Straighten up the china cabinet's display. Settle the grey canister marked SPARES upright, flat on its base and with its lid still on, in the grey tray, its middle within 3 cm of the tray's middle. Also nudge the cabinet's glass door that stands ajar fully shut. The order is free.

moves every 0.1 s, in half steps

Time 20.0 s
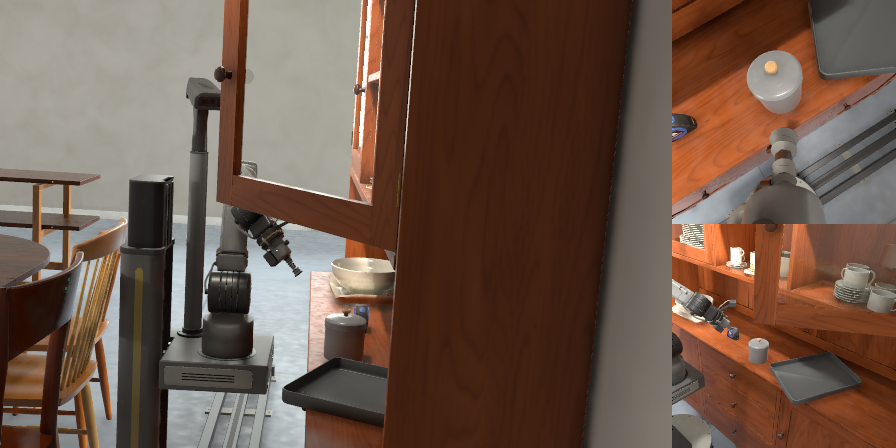C508 R485604735566570473466495406040e435558834

hold
B500495500
B500482500
B500469501
B500463501
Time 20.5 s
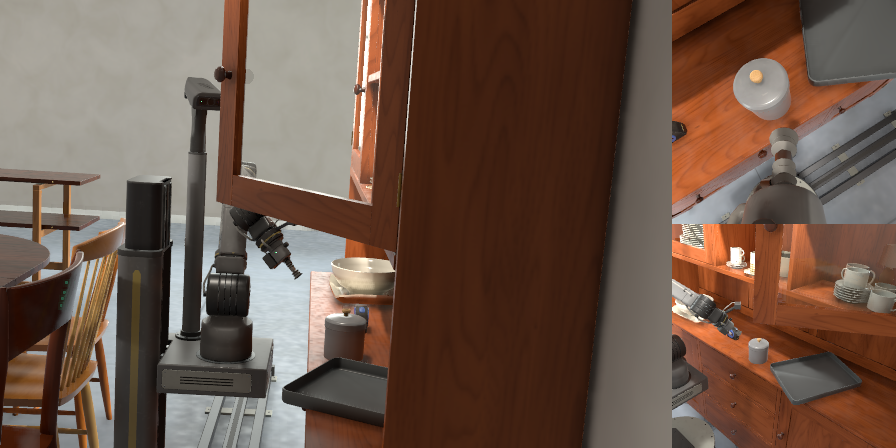C508 R485605726566570473466495406040e435558827

B500470501
B500485501
hold
hold
hold
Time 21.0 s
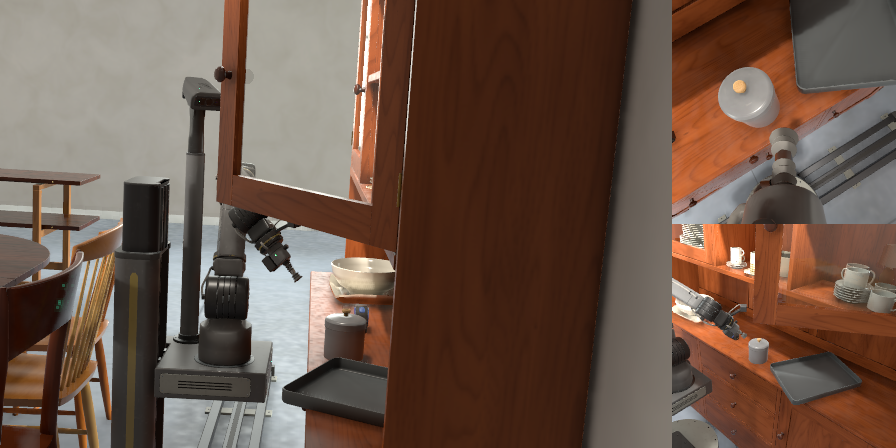C508 R485604720566570473466495406040e435558818

hold
hold
hold
R504508500505498496500
R506516501509496492500
R509524500514492487500
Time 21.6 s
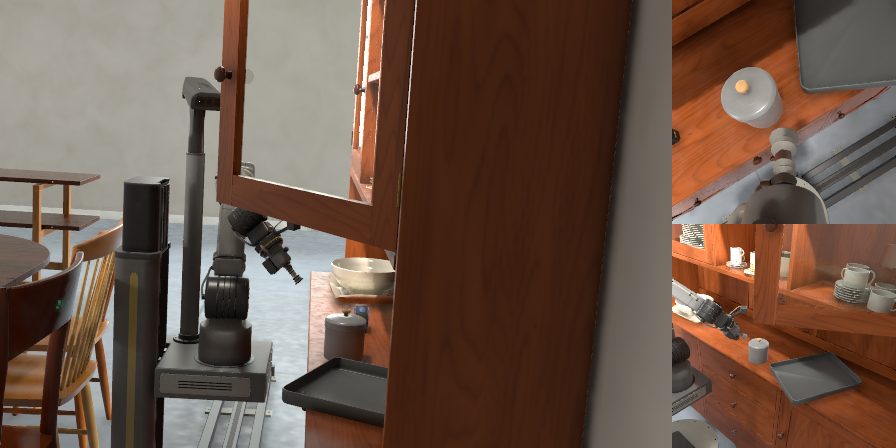C508 R486606720568569476468500405040e434557816

R509528500519488483500
R509532496521488480500
R506534497520486477500
R506534497521486475500
R505534496521486475500
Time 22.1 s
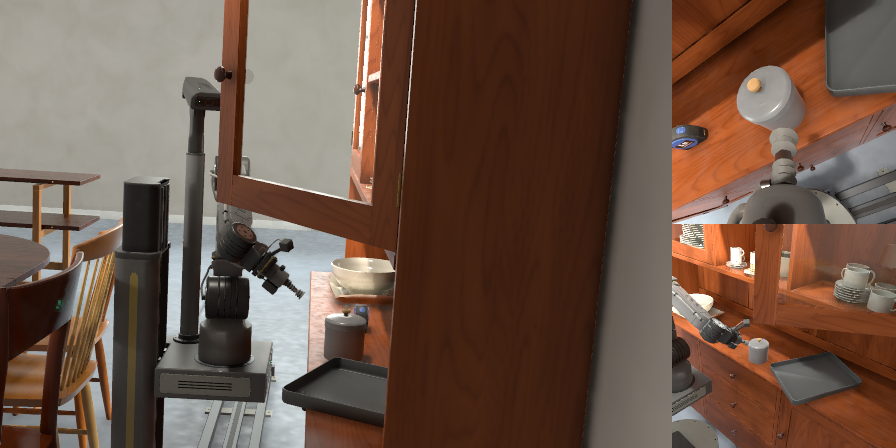C508 R488615720582556498482523404040e434553800

R505534496521486475500
R504534497521486475500
R504536497521486475500
R505536496520484477500
R505538496522484478500
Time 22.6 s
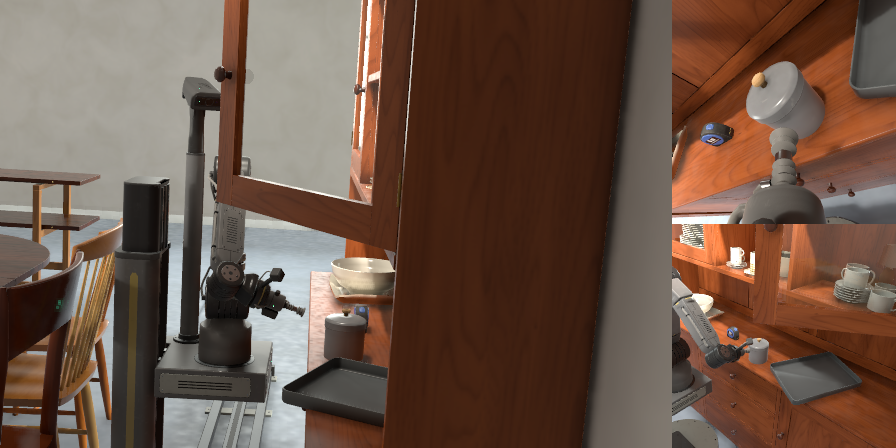C508 R489625719592534519503543410040e437552776

R506540497523486476500
R505540496519488479500
R503536495517488482500
R502528497513490485500
R502520497510494490500
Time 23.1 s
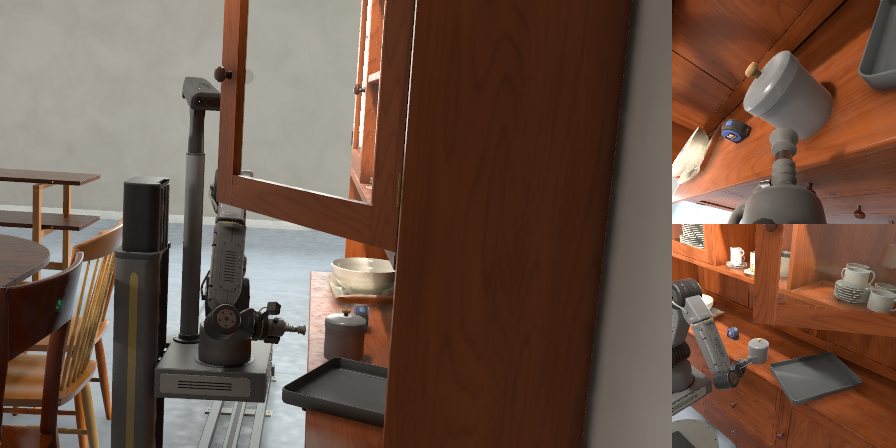C508 R491635718593511534522556420040e441558752

hold
hold
R500500500
hold
R502500501500500500460
R513502505
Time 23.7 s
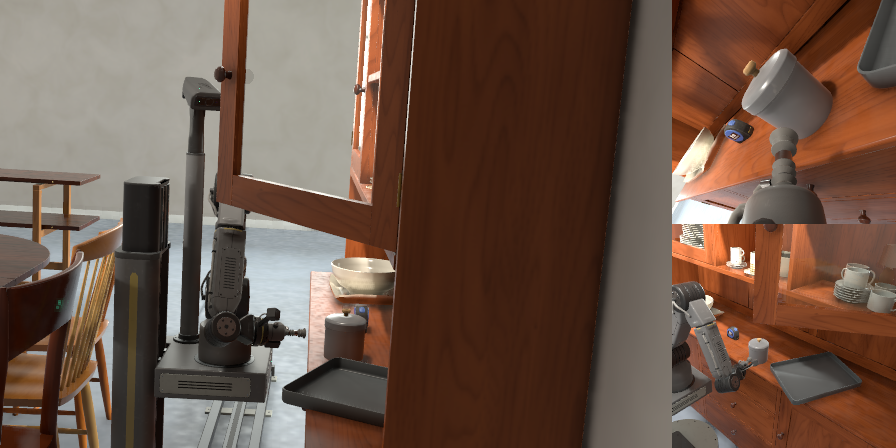C508 R491636717593509535524557422040e442559749

R526504510
R537506516
R540508518
R538506514
R528504511500500500500
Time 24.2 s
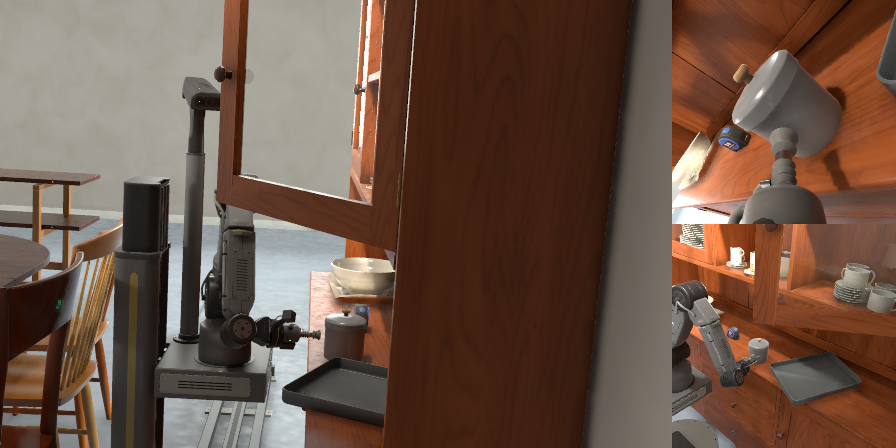C508 R500638721593509535524557422000e445559750

R518502508
R513500505
R511500504
R511500504
R508500502
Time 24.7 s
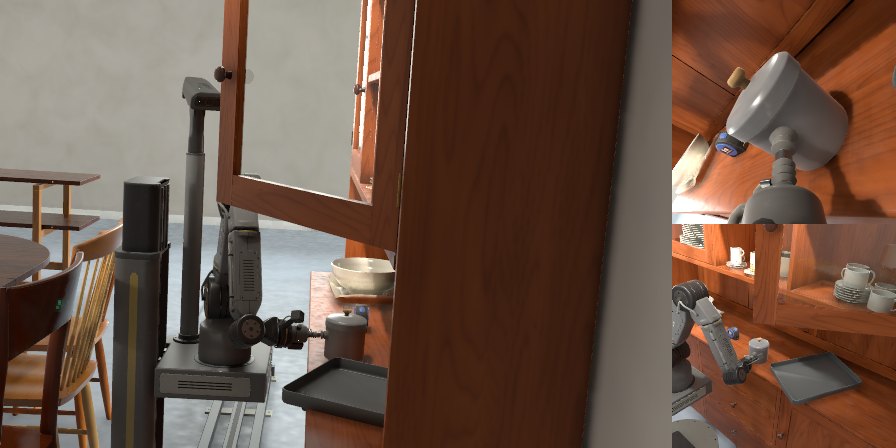C508 R504638723593509536525557422000e446559750

hold
hold
R490496497
R481488494
R478474490500500496500
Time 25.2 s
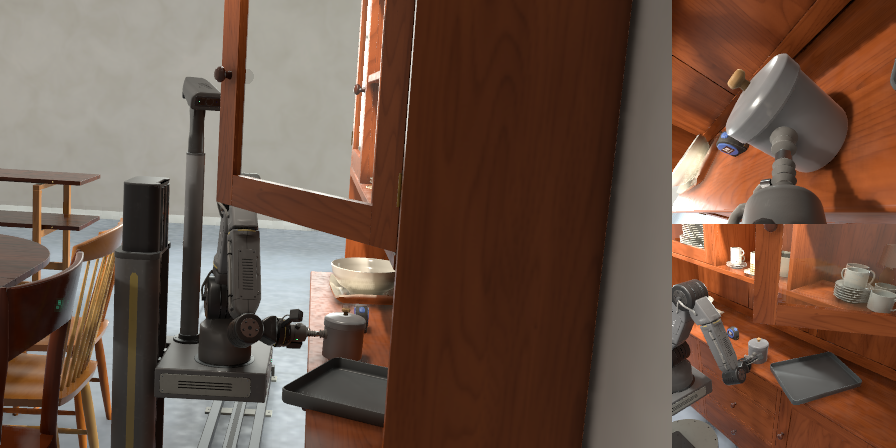C508 R502637722593509535524557422000e445559751

R478462490502498492500
R479454484503498490500
R481452478503500490500
R485460478502500492500
R490472481503500495500
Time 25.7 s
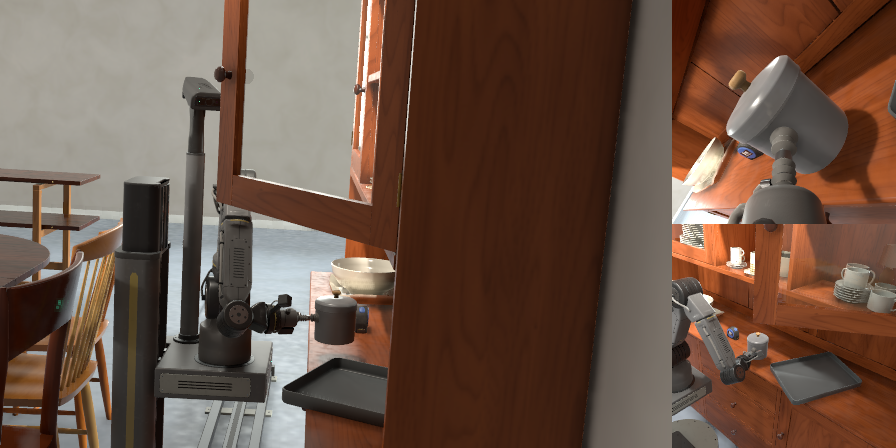C508 R497625717593502536529557423000e442557754

R495488488502500497500
R497496496
hold
hold
R508500486500504500500
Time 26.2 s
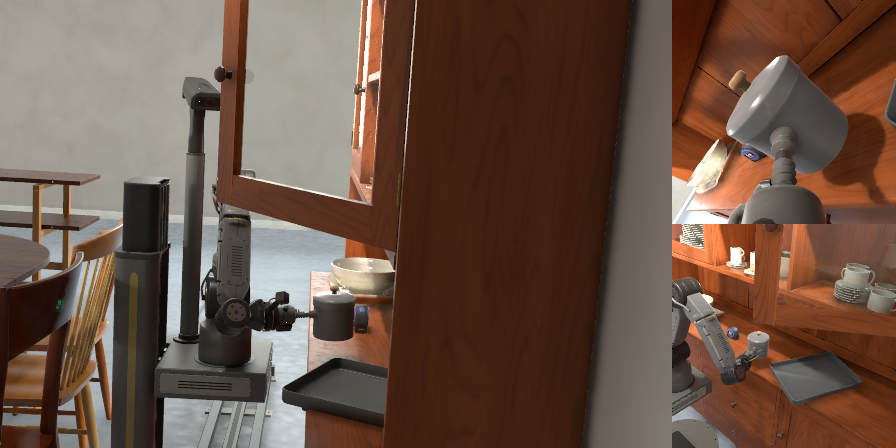C508 R496624716593500536530557424000e442557754

R516500468500506500500
R525498448500510500500e500512475
R532498431500514500500
R537498418500518500500
R543500412500520500500
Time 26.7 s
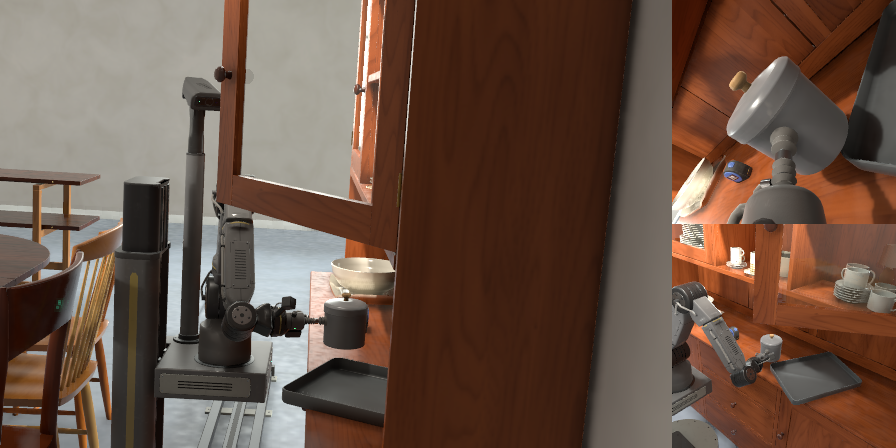C508 R504624700597501526521557421000e444561747

R543500407500520500500
R543500407499520502500
R543500407499520502500
R543498407500520500500
R543498407500520500500
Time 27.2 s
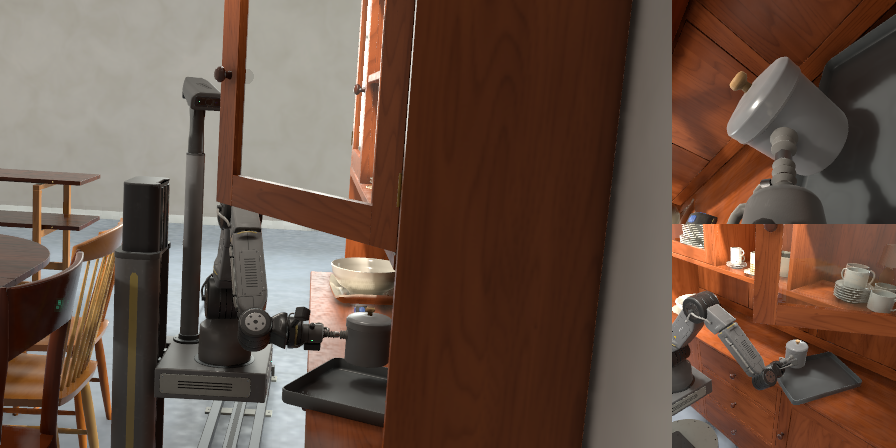C508 R515624677599503510507557418000e449568736

R542500409500520500500
R537506418502520501500
R534514432501516503500
R522530457500510504500
R511544481499506506500
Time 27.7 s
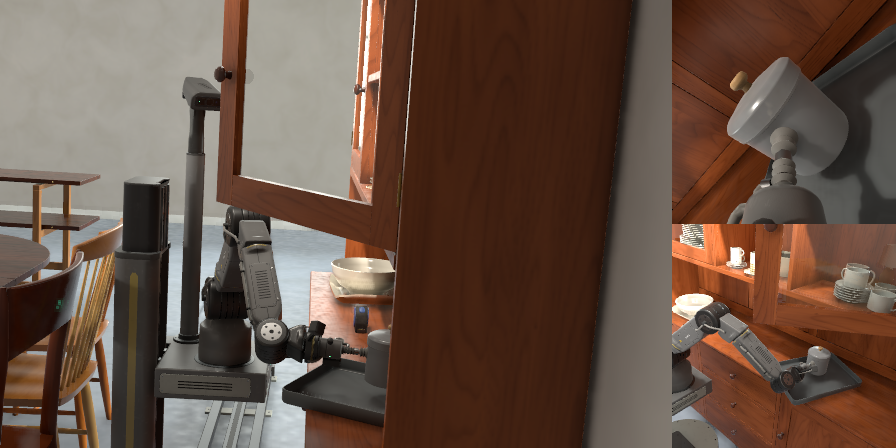C508 R525628655600505494492558419000e454577727

R503540495501502507500
R500530500501500507500
R497518501500500509500
R497510501500500509500
R497506501501500507500
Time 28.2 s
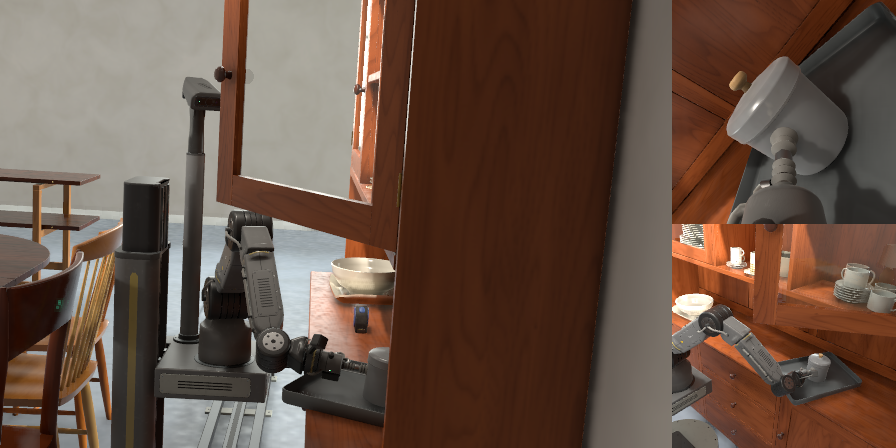C508 R525635654599513493487557419000e455579726

R497508501501500507500
R498508499500500509500
R498508499500500509500
hold
R500504500501500503530
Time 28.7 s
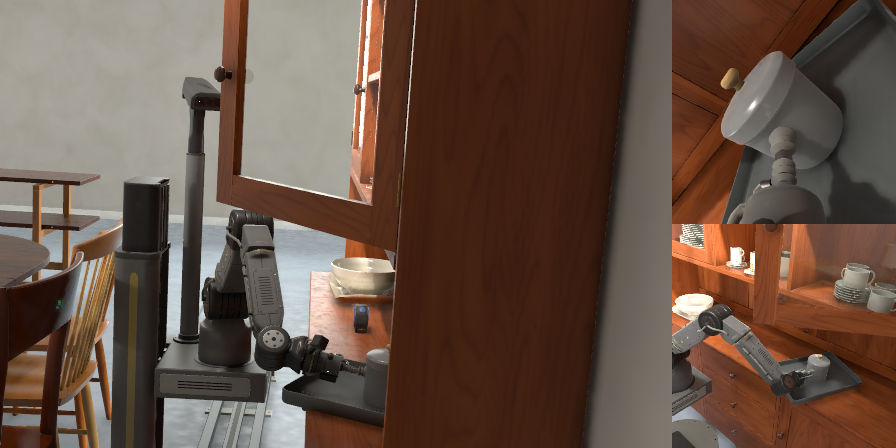C508 R525637654598518493484556419000e455578727

hold
hold
hold
hold
hold
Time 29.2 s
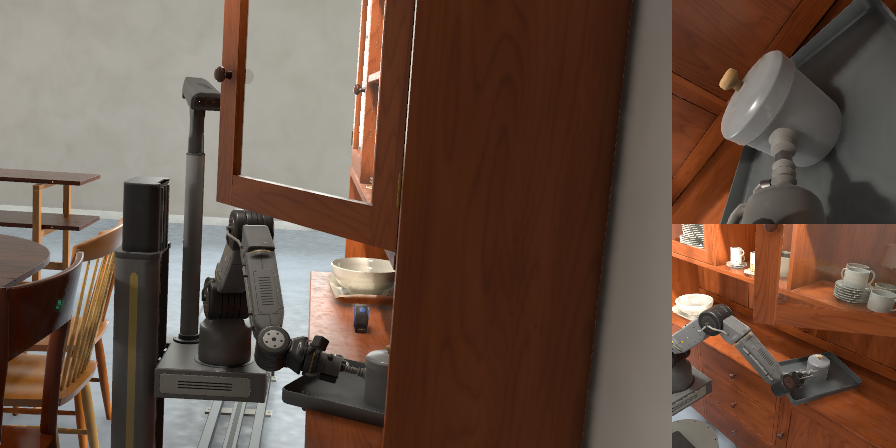C508 R525637654598519493484556419040e455578727

hold
hold
R483492502
R466484504
R448480503
R437478501500502500500
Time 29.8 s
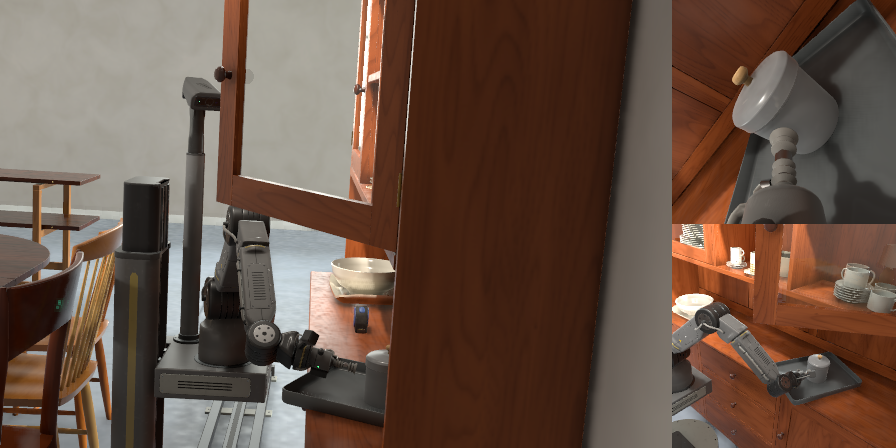C508 R518634655598519493483556419040e453575729

R425476499501504503500
R415478496500504504500
R404480492502506505500
R397480490502508505500
R395480491502510505500
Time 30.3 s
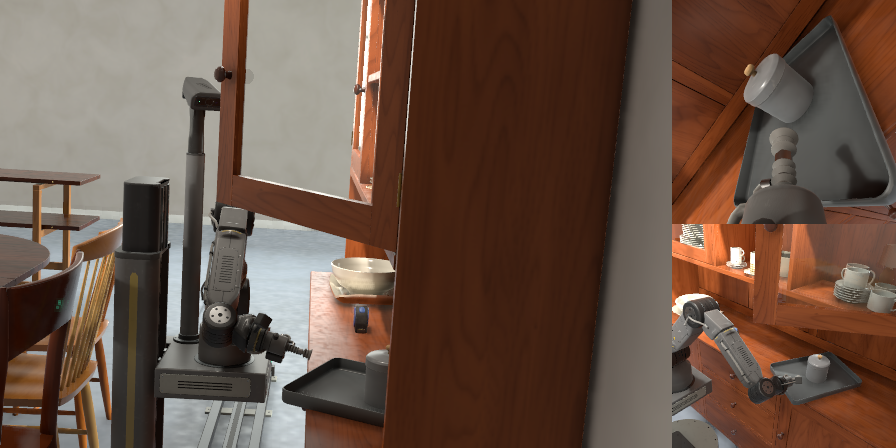C508 R493628654597523488476556421040e444570733

R396482489502510505500
R396482489502510505500
R394480488501510507500
R395474491501508507500
R399468491502508505500
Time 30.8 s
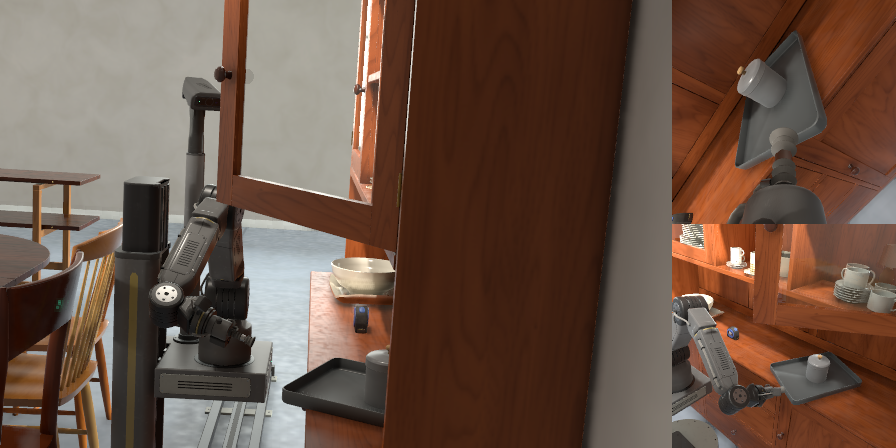C508 R464622651593529479466555424040e436567736

R404456492502508505500
R410444493502508505500
R422430495500508504500
R436418496501508503500
R453406499501506503500
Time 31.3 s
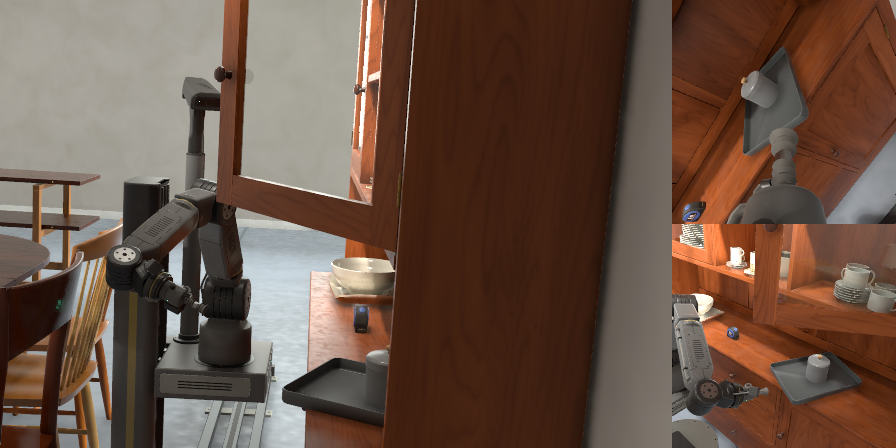C508 R440605649590533472457554428040e430564740

R467398502
R484396505
R494394503500502500500
R503392504
R507394504
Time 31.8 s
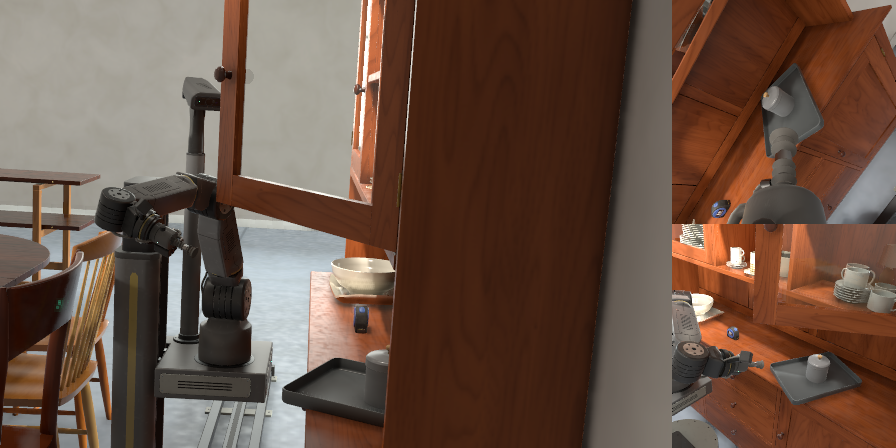C508 R436576650589535470455554429040e429562744

R509394505
R508394507
R506402506
R505416503
R505436503
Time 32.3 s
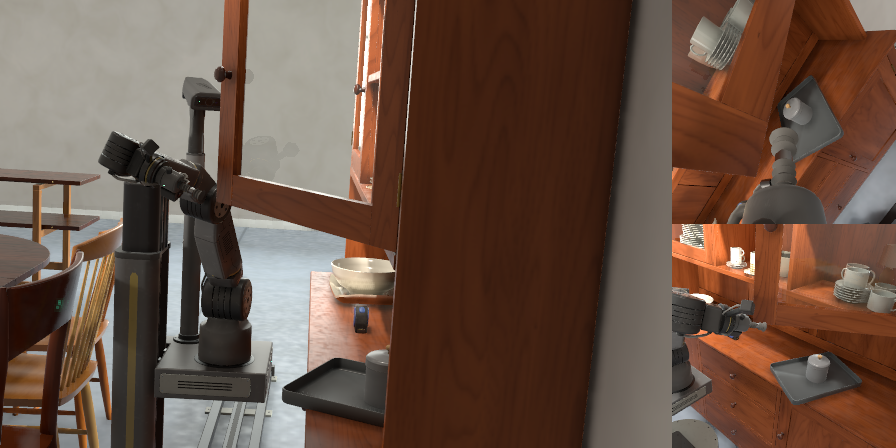C508 R438548652589535470455554429040e426565741

R503458502
R502478501
hold
hold
hold
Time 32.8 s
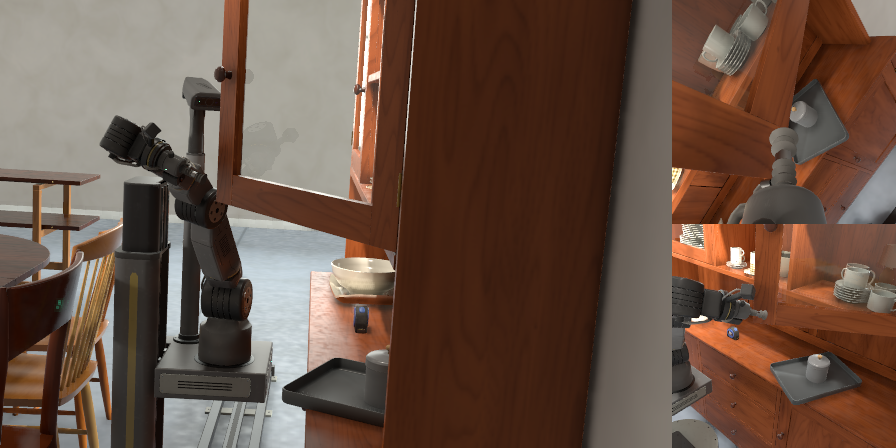C508 R438542652589534470455554429040e424567738

R511500509
R521500519
R528498527
R530500528
R531500527
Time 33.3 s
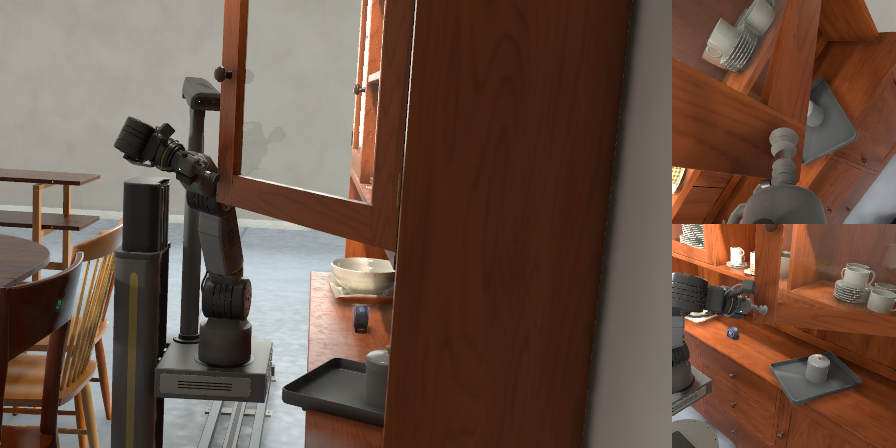C508 R445542658589534470455554428040e429561747

R528500523
R529500521
R535500524
R543500529
R554500535
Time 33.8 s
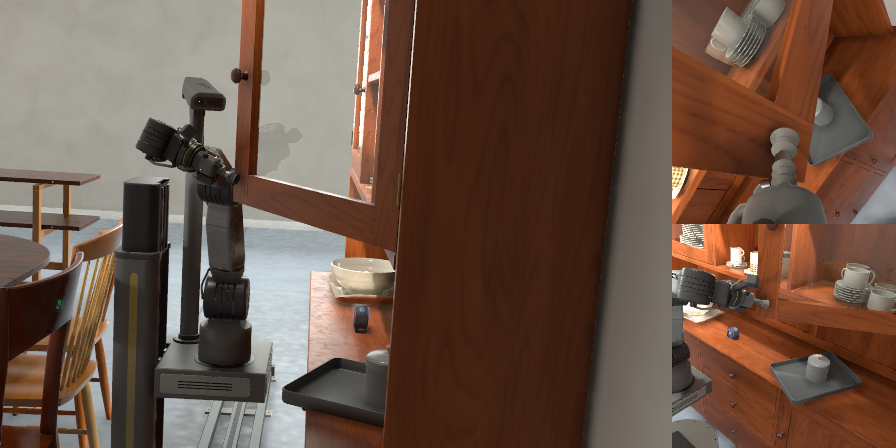C508 R455542665589534470455554429040e433556758

R566500542
R570500542
R574500540
R576500536
R577500534
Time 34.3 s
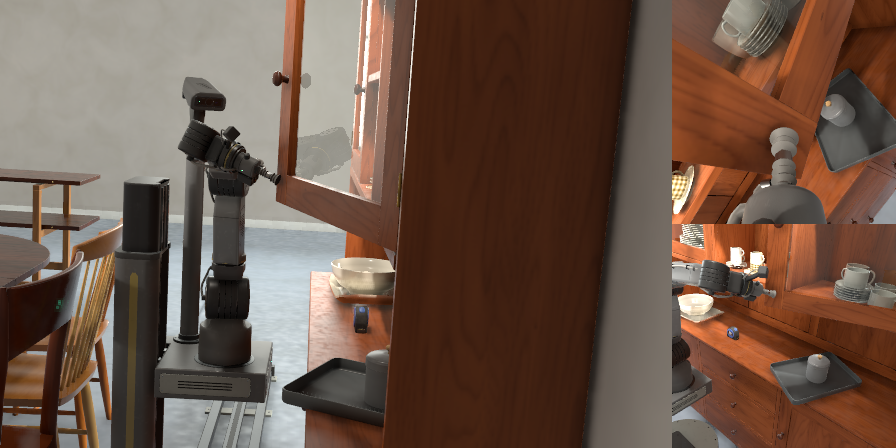C508 R475542676589534470455554428040e436552773

R576500532
R578500528
R579500526
R581500523
R580500520
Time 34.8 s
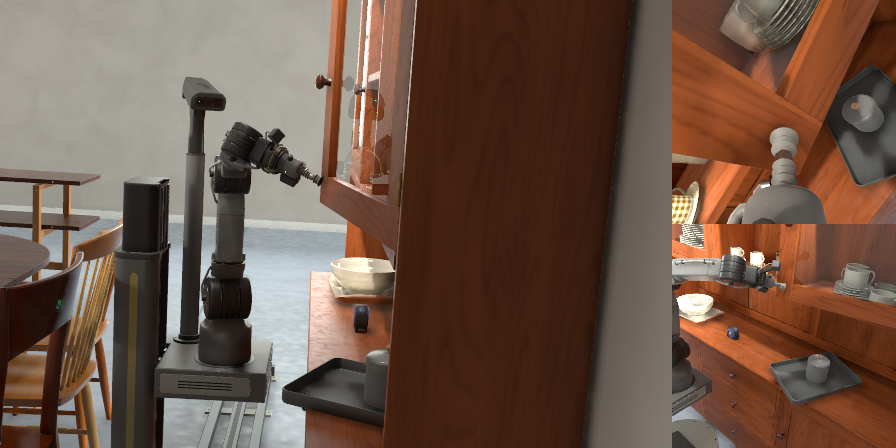C508 R498542683589534470455554428040e436551780

R578500516
R573500513
R563500510
R553500507
R544500504
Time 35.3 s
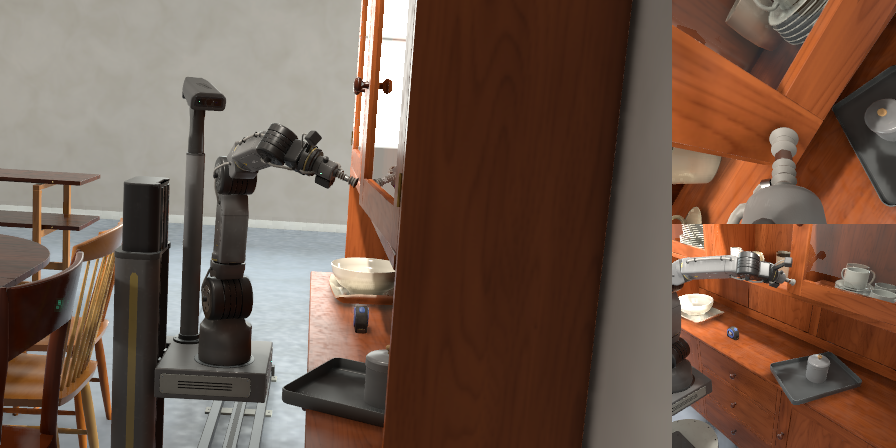C508 R515542686589534470455554428040e439552778

R539500504
R531500502
R524500502
R520500502
R515500502
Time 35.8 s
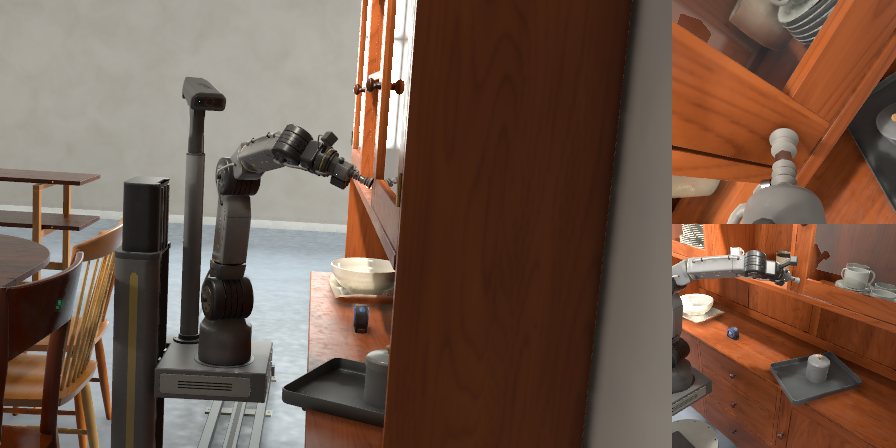C508 R523542687589534470455554428040e441552776

R509500500
hold
hold
hold
R487500495
R469500490
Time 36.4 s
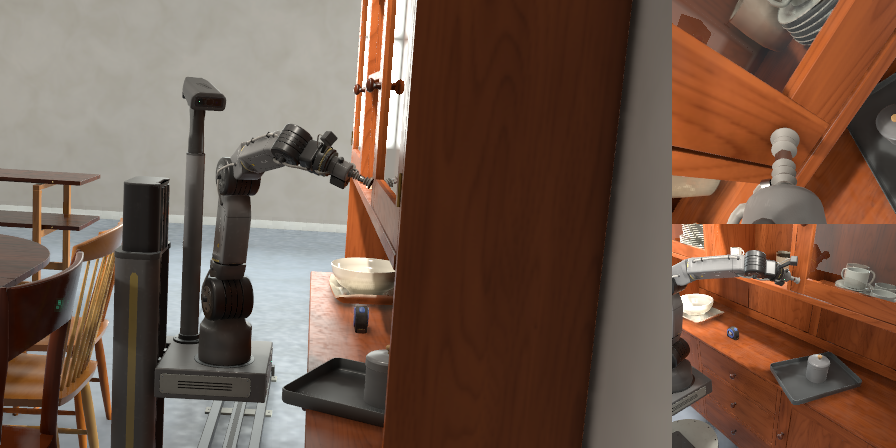C508 R521542686589534470455554428040e441552776

R450502483
R437500481
R431500480
R436500480
R449498485
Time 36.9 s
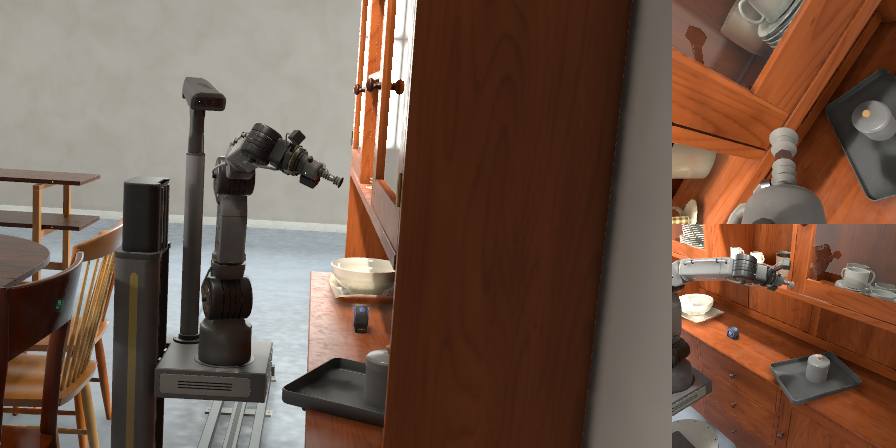C508 R504542681589534470455554429040e439552776

R465500489
R482500495
hold
hold
hold
